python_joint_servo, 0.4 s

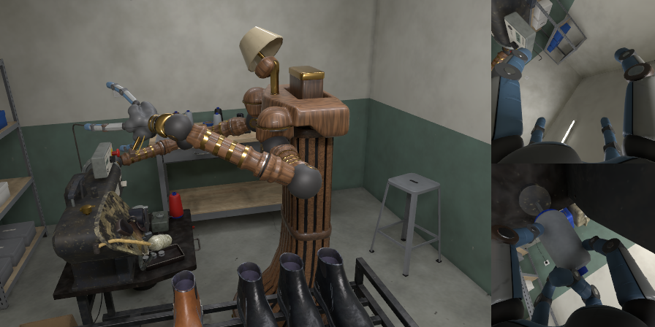R joints 27 73 -83 58 75 -38 -4, 1036 -105 943, 62 41 -67, 56 37 74, 39, tips 0 -85 179, 38 -2 182, 0 -26 113, -39 -1 182. L joints 95 93 -62 108 -30 35 50, 661 440 1525, 75 -66 0, 66 75 -4, 195, tips 0 110 179, 110 0 179, 0 -110 179, -110 0 179. Torso joints 326. Base. Camera 377 1746 1823, -10 -93 -36, -99 12 -4
right.servo_j([0.466, 1.270, -1.455, 1.008, 1.306, -0.665, -0.069])
right.gripper.move(0.039)
right.move_thumb(0.000, -0.085, 0.179)
right.move_index(0.038, -0.002, 0.182)
right.move_middle(0.000, -0.026, 0.113)
right.move_ring(-0.039, -0.001, 0.182)
left.servo_j([1.660, 1.622, -1.089, 1.880, -0.518, 0.618, 0.867])
left.gripper.move(0.195)
left.move_thumb(0.000, 0.110, 0.179)
left.move_index(0.110, 0.000, 0.179)
left.move_middle(0.000, -0.110, 0.179)
left.move_ring(-0.110, 0.000, 0.179)
torso.move(0.326)
base.move(0.000, 0.000, 0.000)

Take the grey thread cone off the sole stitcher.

right.servo_j([0.640, 1.315, -1.467, 1.248, 1.282, -0.743, 0.020])
right.move_thumb(0.000, -0.085, 0.178)
right.move_index(0.026, 0.000, 0.178)
right.move_middle(0.000, -0.026, 0.112)
right.move_ring(-0.026, 0.000, 0.178)
left.servo_j([1.660, 1.624, -1.087, 1.880, -0.517, 0.617, 0.868])
torso.move(0.325)
